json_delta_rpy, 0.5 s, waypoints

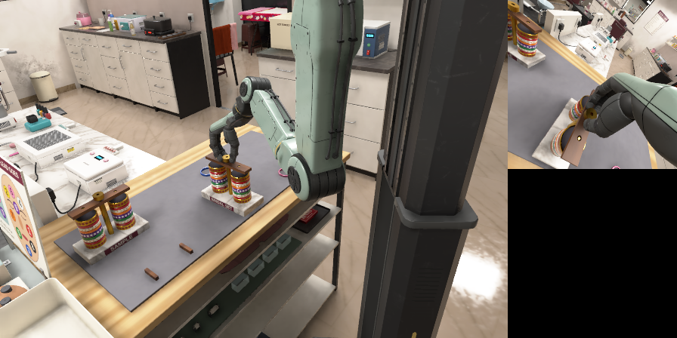R 344 -357 176, 0 1 -100, 83 -56 -1, 20, tips 18 36 149, 31 75 150, 8 75 149, -13 49 72. Base. Camera 120 630 723, 12 -85 -51, -99 -10 -7

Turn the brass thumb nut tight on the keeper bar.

{"arm": {"position": {"x": 0.6, "y": -0.7, "z": 0.9}, "rotation": {"roll": -0.3, "pitch": 0.0, "yaw": -34.0}, "grip": 0.04, "thumb": {"thumb_x": 3.4, "thumb_y": 16.3, "thumb_z": -4.8}, "index": {"index_x": -1.4, "index_y": -6.9, "index_z": -2.0}, "middle": {"middle_x": -0.2, "middle_y": -5.0, "middle_z": -2.1}, "ring": {"ring_x": 0.0, "ring_y": 1.8, "ring_z": -4.5}}}
